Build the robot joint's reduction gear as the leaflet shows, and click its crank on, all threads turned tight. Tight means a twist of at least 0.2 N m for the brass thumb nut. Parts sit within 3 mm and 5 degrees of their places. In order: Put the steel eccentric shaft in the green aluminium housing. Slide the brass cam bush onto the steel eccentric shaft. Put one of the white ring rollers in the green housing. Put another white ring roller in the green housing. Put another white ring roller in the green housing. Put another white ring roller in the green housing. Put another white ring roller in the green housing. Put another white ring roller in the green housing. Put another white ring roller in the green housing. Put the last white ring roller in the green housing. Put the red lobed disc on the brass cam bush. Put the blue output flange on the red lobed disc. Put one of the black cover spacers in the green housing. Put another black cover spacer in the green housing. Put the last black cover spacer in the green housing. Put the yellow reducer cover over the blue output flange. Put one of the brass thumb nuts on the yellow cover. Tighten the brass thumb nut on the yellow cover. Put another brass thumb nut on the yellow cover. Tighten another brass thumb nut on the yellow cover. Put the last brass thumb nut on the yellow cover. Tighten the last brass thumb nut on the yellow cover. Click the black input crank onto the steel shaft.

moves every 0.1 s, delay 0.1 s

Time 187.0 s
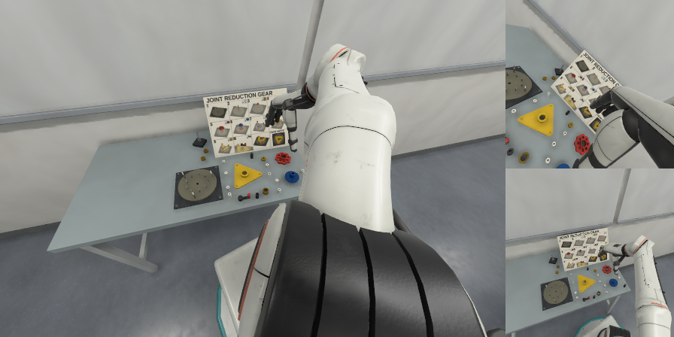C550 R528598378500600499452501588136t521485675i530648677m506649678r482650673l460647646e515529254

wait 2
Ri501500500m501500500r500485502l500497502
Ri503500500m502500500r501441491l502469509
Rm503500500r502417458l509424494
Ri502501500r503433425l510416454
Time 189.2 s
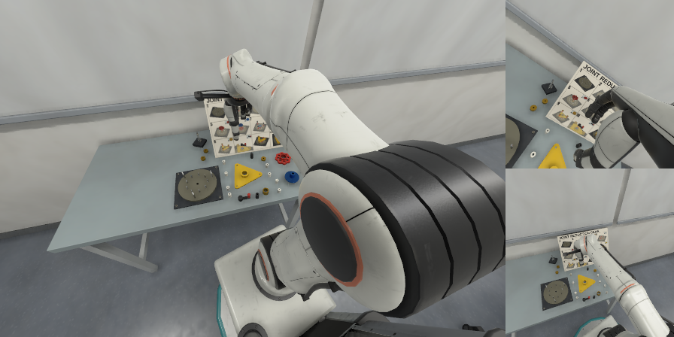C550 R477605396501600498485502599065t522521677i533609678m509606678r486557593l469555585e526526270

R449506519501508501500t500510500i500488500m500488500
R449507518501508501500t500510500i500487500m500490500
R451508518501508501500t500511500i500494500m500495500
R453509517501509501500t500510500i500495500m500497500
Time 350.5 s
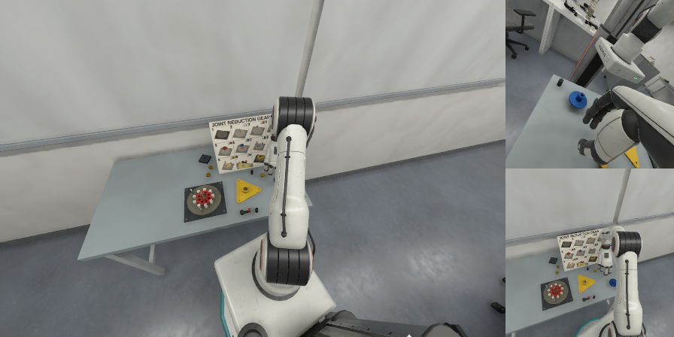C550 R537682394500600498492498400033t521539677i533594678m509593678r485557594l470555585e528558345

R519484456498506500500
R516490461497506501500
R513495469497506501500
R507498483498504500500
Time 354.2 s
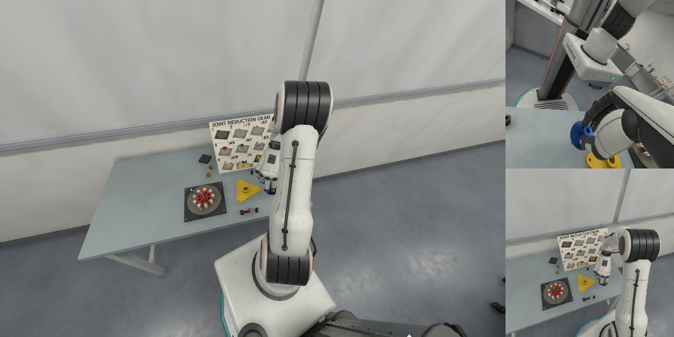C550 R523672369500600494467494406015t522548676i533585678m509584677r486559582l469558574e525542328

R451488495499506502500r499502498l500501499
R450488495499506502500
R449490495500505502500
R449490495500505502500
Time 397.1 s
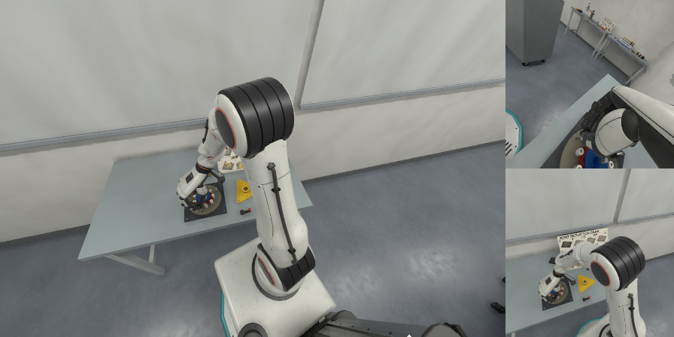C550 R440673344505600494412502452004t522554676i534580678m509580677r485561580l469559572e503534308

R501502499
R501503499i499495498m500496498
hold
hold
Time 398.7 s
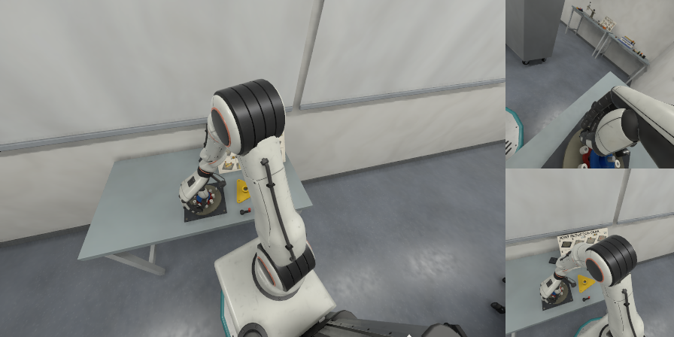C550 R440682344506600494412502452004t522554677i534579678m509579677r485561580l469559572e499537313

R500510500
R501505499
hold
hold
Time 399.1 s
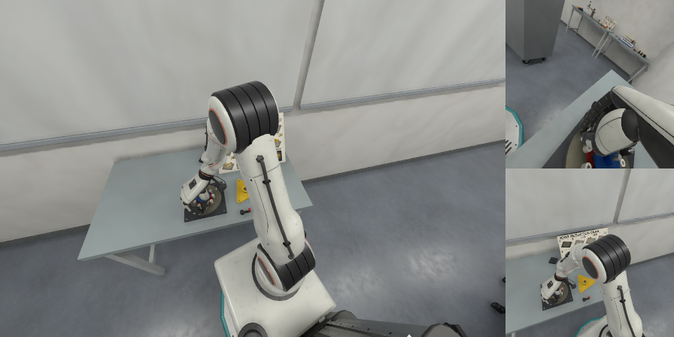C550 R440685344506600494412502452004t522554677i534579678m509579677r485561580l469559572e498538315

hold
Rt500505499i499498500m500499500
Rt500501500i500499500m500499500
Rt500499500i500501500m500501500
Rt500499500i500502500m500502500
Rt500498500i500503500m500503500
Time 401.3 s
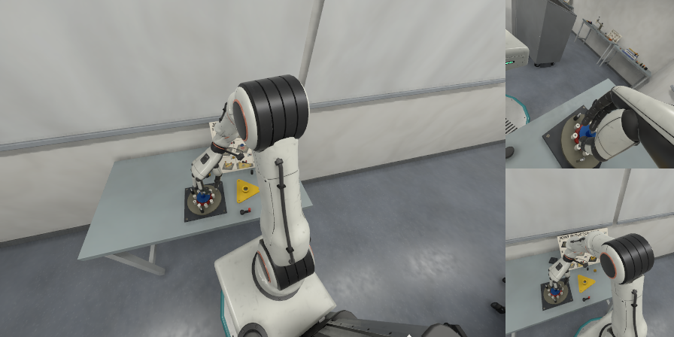C550 R456662361501600495419498441022t522545677i534587678m509588678r486557594l469555585e509534313

R536500537500494500500
R536503537500494500500
R536505537500494500500
R535507537501494500500
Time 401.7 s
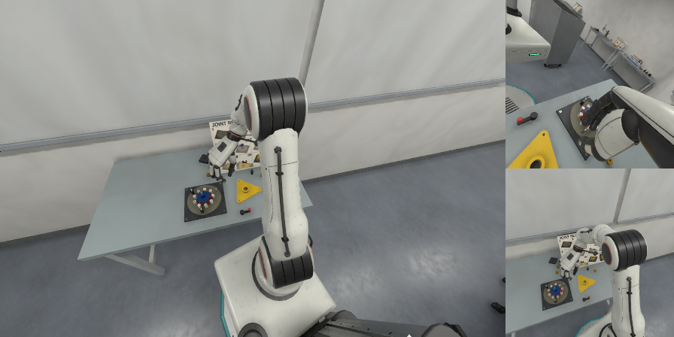C550 R471661378499600495425496434022t522545677i534587678m509588678r486557594l470556584e512540324

R535509537501494500500
R535512536500494500500
R535516535500494500500
R533521533501494500500
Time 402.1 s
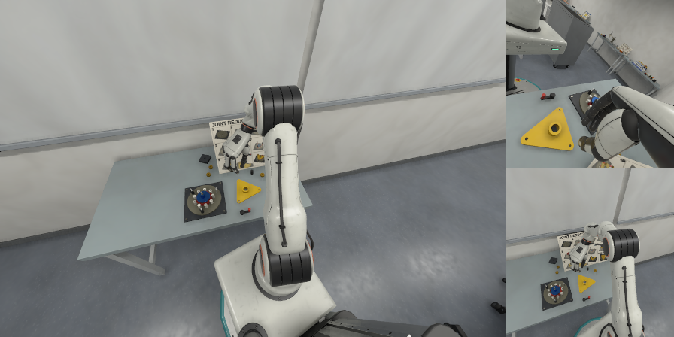C550 R487666396498600494432494427022t522545677i534587678m509588678r486557594l470556584e517552340

R530525530501494501500
R523527523501494501500
R515528514501495500500
R508523507501496499500
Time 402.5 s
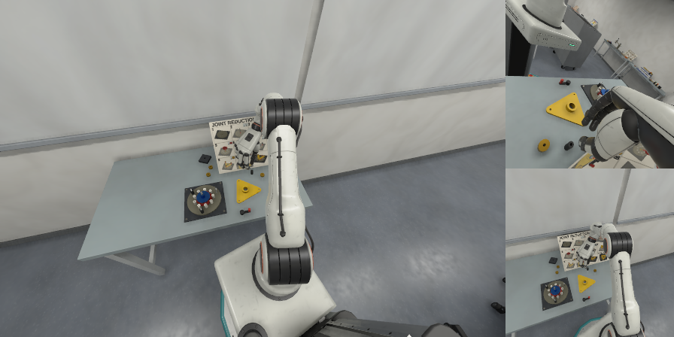C550 R498676407495600494439492421022t522545677i534587678m509588678r486557594l470556584e520565351

R503511502
R500502500
hold
hold
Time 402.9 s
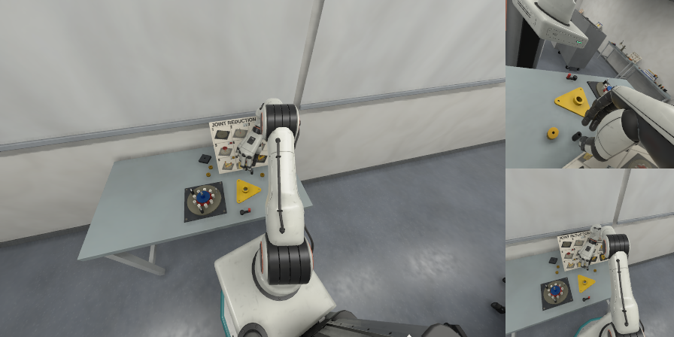C550 R499681409496600494441493420022t522545677i534587678m509588678r486557594l470556584e520567352

R501507498
R503513497
R503515497
R502512497501501500500
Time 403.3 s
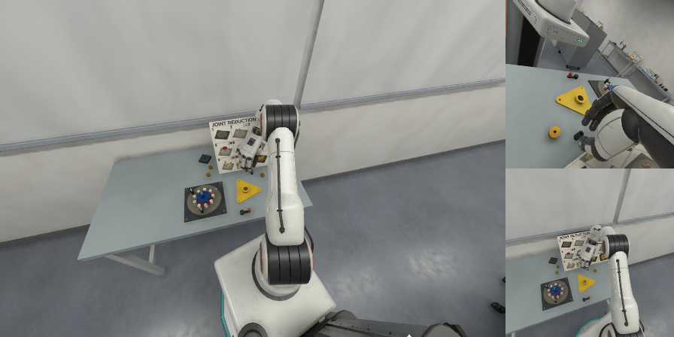C550 R500685408497600494441493420022t522545677i534587678m509588678r486557594l470556584e521569353

R501510497
R501508498
R500504500
R500501500
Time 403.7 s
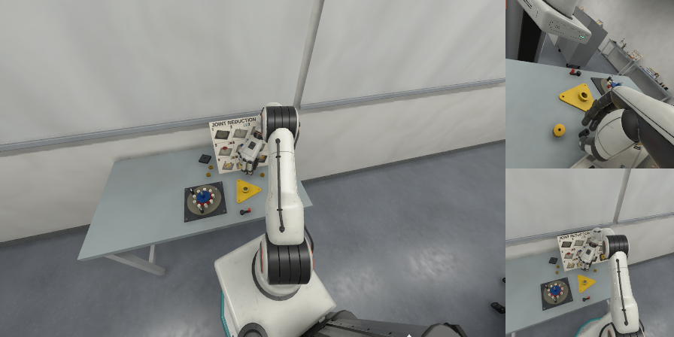C550 R500689408497600495440494420022t522545677i534587678m509588678r486557594l470556584e521570354

hold
hold
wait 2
R499498499
hold
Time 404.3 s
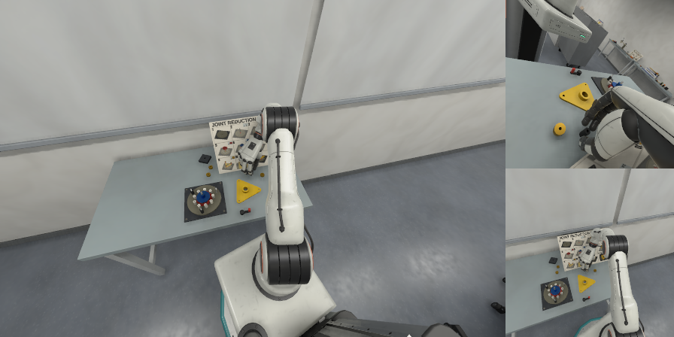C550 R500689408497600495440494420022t522545677i534587678m509588678r486557594l470556584e521570354

hold
hold
Rt500506500i499495500m500495500
hold
Rt500506500i500495500m500494500
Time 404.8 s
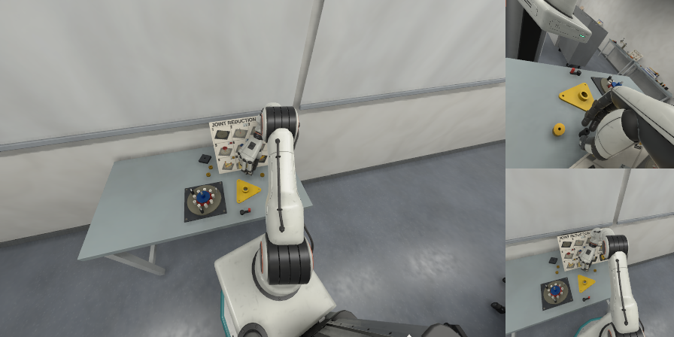C550 R500689408497600495440494420016t522548677i534585678m509585678r486557594l470556584e521570354

Rt500505500i500495500m500494500
Rt500505500i500495500m500494500
Rt500500499i500499500m500494500
Rt500504499i500498499m500499499
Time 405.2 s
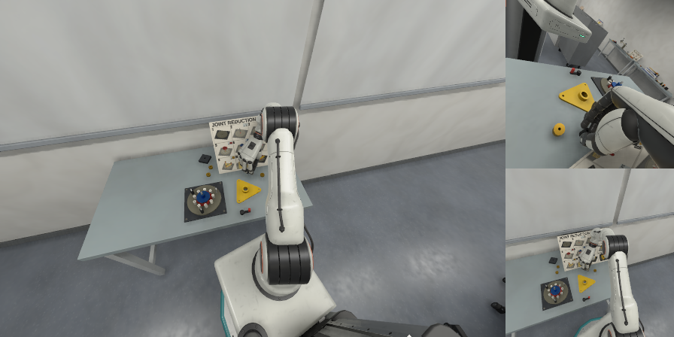C550 R500689408497600495440494420006t521551677i534580679m509578679r486557594l470556584e521570354

Rt500509498i499497499m500498498r500500497l500500498
Rt501510497r500500496l501500496
Ri499496498m500497498r500500496l501501496
R499495497500499500500t501507498m500496498r500500496l501501496
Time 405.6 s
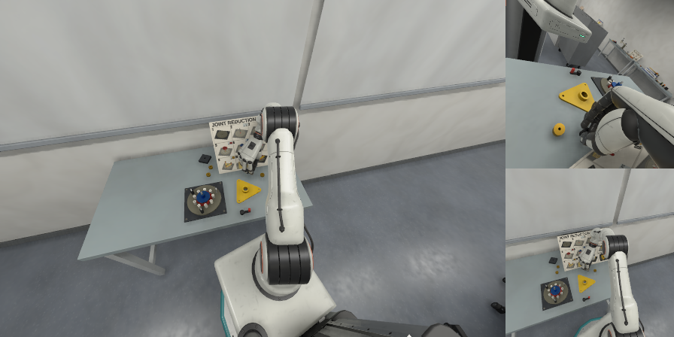C550 R500689408497600495440494420005t521554676i534580678m509579678r486557590l470556581e521570354

R496488495500498500500r500500496l501501497
R488481490500497500500i499496499r500501496l500501497
R477479482500495500500r500501496l500501497
R467480476500494500500
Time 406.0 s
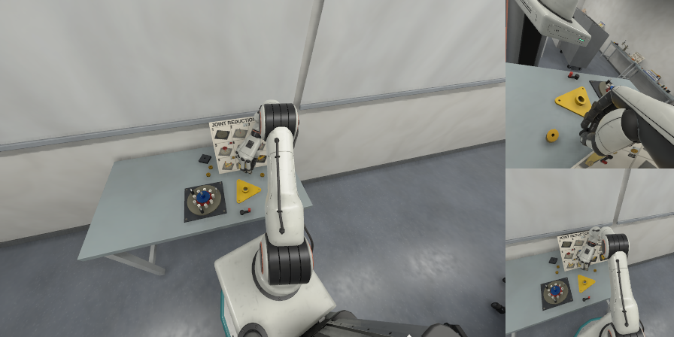C550 R496684405497600495443494418005t521553677i534580678m509579678r486558586l470557577e519567352

R463482472500495500500t501508497r500501496l500501497
R462483471499495500500t501509497i499495499m499496498l500501497
R461484470499495501500t501510497i499495498m499495498r499501497
R460485470499495501500r499502498l500501499
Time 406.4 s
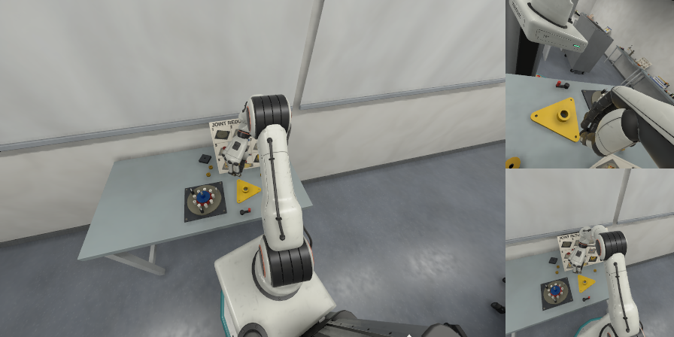C550 R479675392498600495451495413004t521554676i534580678m508579678r486559581l469559573e510555342

R460487469499495501500l500501499
R461489470499495501500
R462490471499495501500
R466494474499495501500
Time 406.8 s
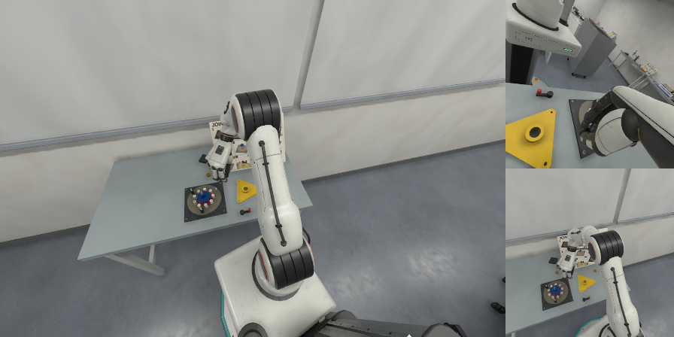C550 R464671381498600495457495410004t521554676i534580678m508578678r486560580l469560572e504550336

R472500478499495501500
R482502486499496501500
R493501494
hold
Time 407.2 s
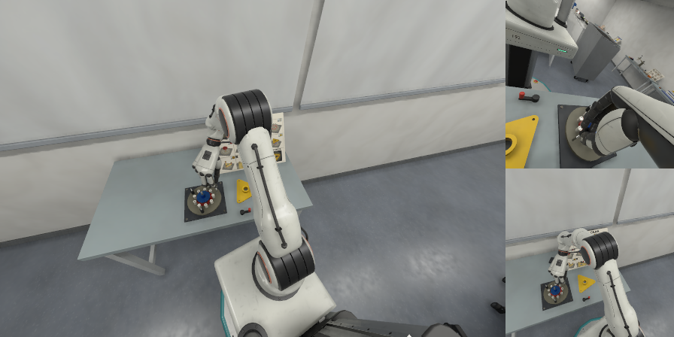C550 R453671373498600495463495407004t521554676i534580678m508578678r486560580l469560572e498549332

hold
hold
hold
R501500500
hold
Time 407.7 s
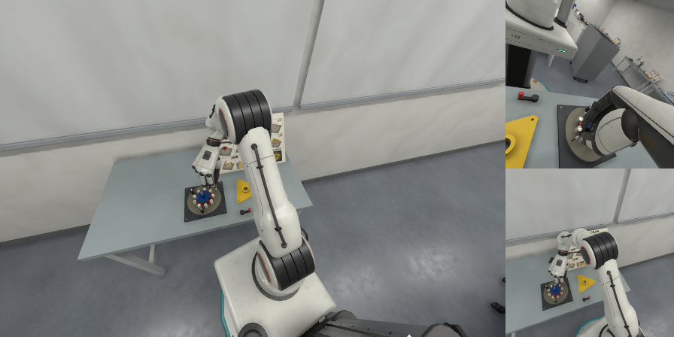C550 R453671373498600494463494407004t521554676i534580678m508578678r486560580l469560572e498549332

hold
hold
R501501499
R501503499
R501506499
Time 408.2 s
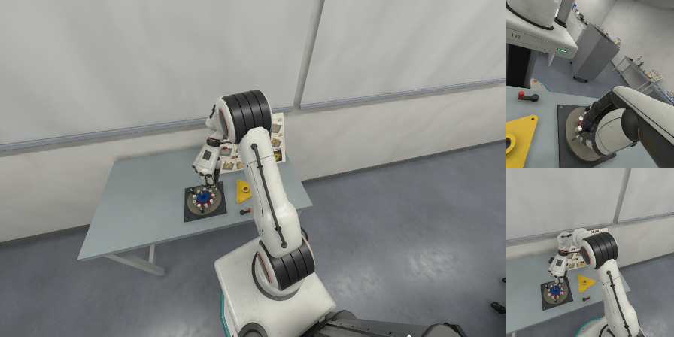C550 R454671373498600494463494407004t521554676i534580678m508578678r486560580l469560572e498550332

R501506499
R501504499
hold
hold
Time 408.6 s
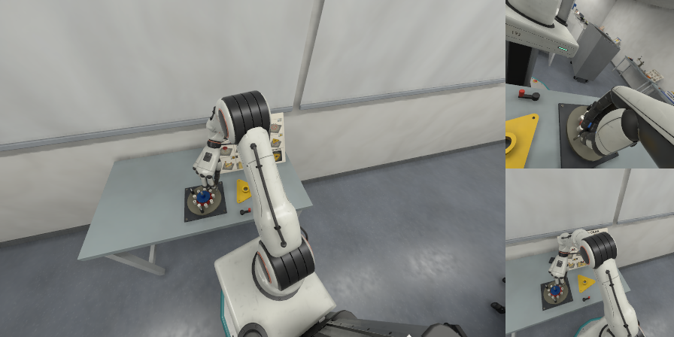C550 R454674373498600494463494407004t521554676i534580678m508578678r486560580l469560572e498550333

hold
R501505500
R501511500
R501512499
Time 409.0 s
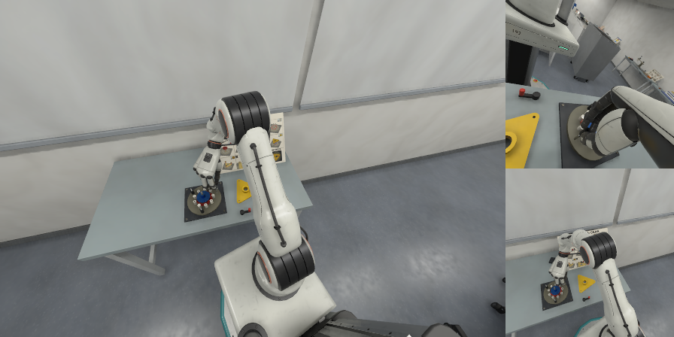C550 R454675373498600494463494407004t521554676i534580678m508578678r486560580l469560572e497551334

R501509499
hold
R501501499
hold
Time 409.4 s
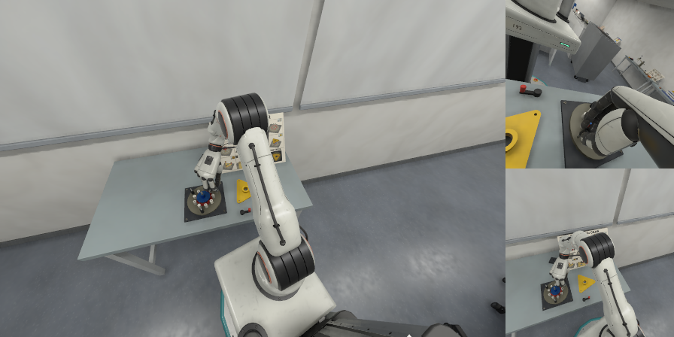C550 R454679372498600494463494407004t521554676i534580678m508578678r486560580l469560572e497553335

hold
R500506500
R500512500
R501514499
R501510499
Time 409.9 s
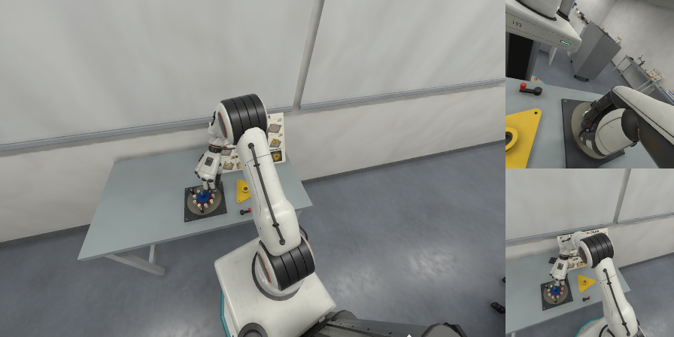C550 R454682373498600494463494407004t521554676i534580678m508578678r486560580l469560572e496555337

R501505499
hold
hold
Rt501507498i499496499m500497499r500501499
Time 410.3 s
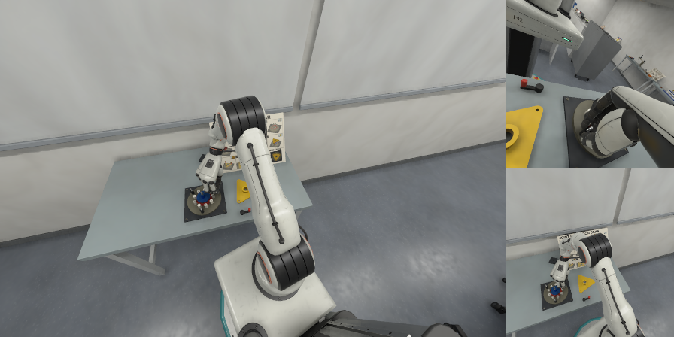C550 R454685372498600494463494407004t521554676i534580678m508578678r486560580l469560572e496555337

Rt500502499i500499499m500499499r500501500
Rt500499500i500501500m500501500r500499500
Rt500499500i500501500m500501500r500499500
Rt500499500i500502500m500502500
Rt500498500i500503500m500503500
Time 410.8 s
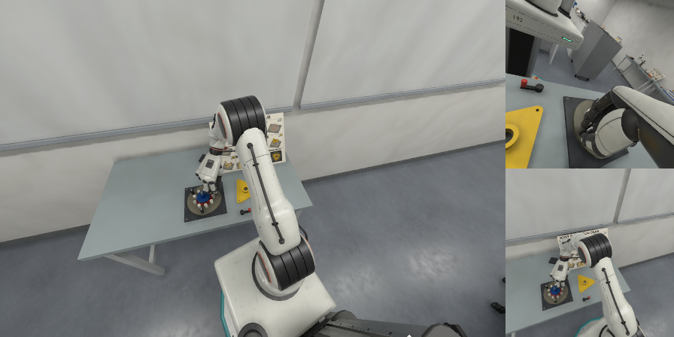C550 R454685372498600494463494407007t521552677i534581678m508580678r486560580l469560572e496555337

Rt500494500i500506500m500507500r500500502l500499502
Rr500499505
Ri500502500l501497507
Rr500498509l502496506
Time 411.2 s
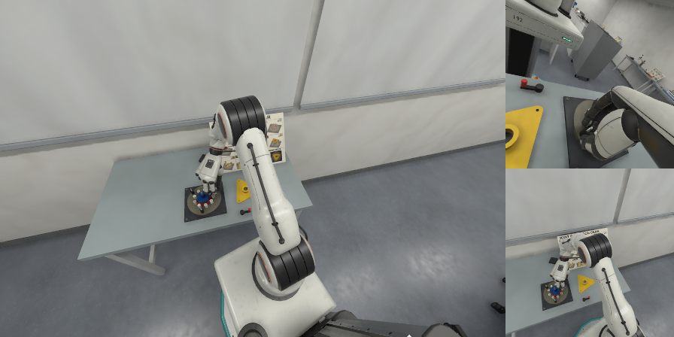C550 R454685372498600494463494407019t521546677i534587678m508587678r486559583l468559574e496555337

R500497500l501498507
R500488500r500499506l501500505
R502476499l501500503
R508466500r500500502l500500502
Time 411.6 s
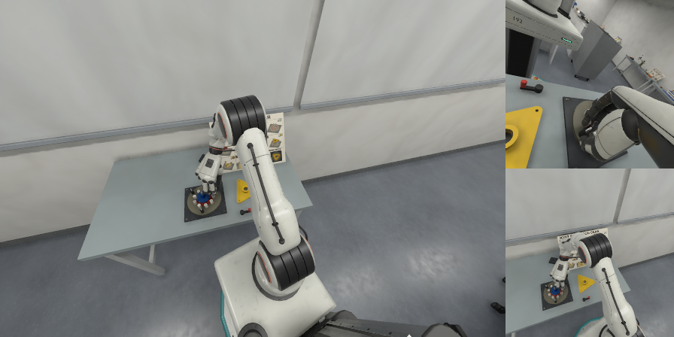C550 R454681373498600494463494407020t521546677i534587678m508587678r486557592l470556583e497553335

R516463501501499499500r500500502
R530475504l500500501
R544493505501500499500
R550508506
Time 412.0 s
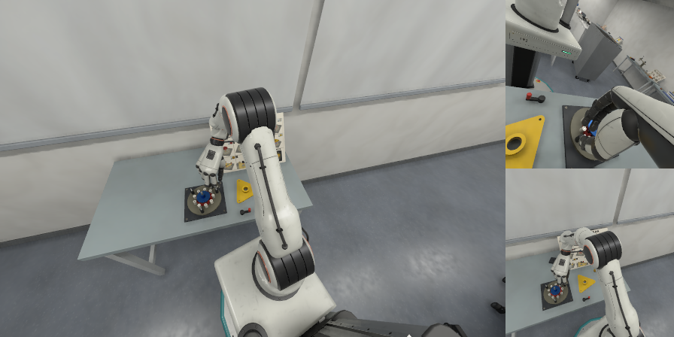C550 R460669374498600496464496407020t521546677i534587678m508587678r486557594l469555584e501547331

R549514505
R546519504501500499500
R543522504
R535522504501500498500
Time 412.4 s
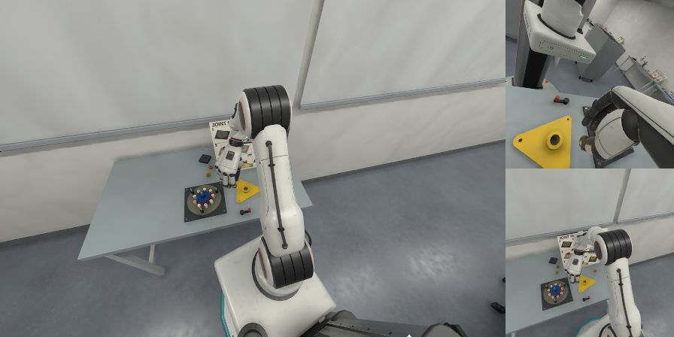C550 R481675376498600497463496407020t521546677i534587678m508587678r486557594l470555585e509547333

R524519502501500498500
R513512500
hold
R500499500501500499500
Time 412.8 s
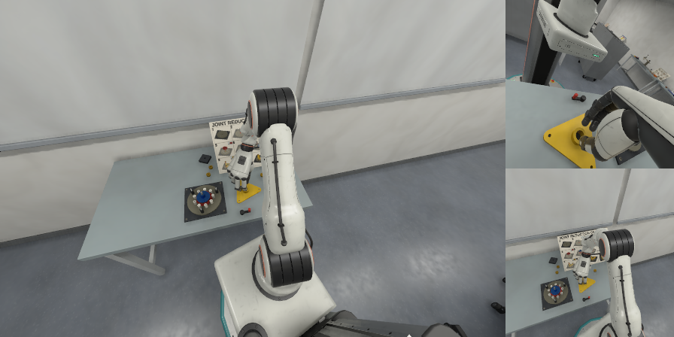C550 R492683378499600497463497407020t521546677i534587678m508587678r486557594l470555585e513549337

R500499499
Rt500497500i500503500m501503500
R500501499t500492500i500509500m501509500
R500502499t500487500i500514500m500513500
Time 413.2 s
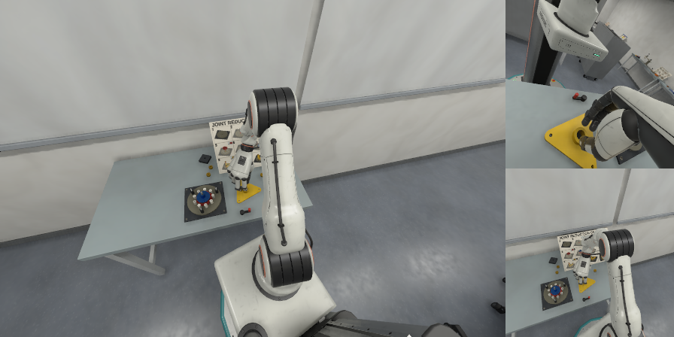C550 R492683378500600498463498407021t521545677i534587678m509588678r486557594l470555585e513549336

R501503499501500500500t500488500i500512500m500512500
R501503499
R500502499
R500502499
